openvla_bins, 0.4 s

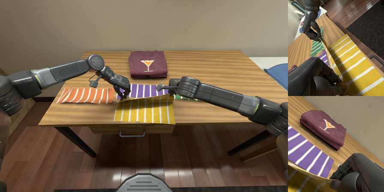R 148 -13 650, 0 54 84, 2 -84 54, 0, tips 14 42 125, 21 50 126, 4 49 126, -12 47 122, -28 49 109. L -110 1 642, 1 66 75, -100 0 1, 0, tips 15 -38 126, 21 -54 127, 1 -51 127, -12 -47 122, -28 -49 109. Base. Head 0 46. Camera 1377, 0 -66 -75

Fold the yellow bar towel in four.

128 158 121 156 128 127 0 128 128 128 128 128 128 128 128 128 128 128 128 128 128 128 127 155 125 128 128 128 0 128 128 128 128 128 128 128 128 128 128 128 128 128 128 128 128 128 128 128 128
